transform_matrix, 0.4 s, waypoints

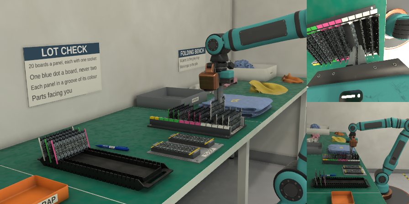R 389 53 123, 0 0 -100, -95 -32 0, 4. Camera -524 1111 407, 77 -61 -20, -63 -78 -3
matrix: 0.318 -0.948 -0.001 0.389 -0.948 -0.318 -0.001 0.053 0.001 0.001 -1.000 0.123; gripper: 0.004

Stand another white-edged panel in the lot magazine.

matrix: 0.317 -0.948 0.001 0.390 -0.948 -0.317 0.003 0.053 -0.003 -0.001 -1.000 0.120; gripper: 0.000
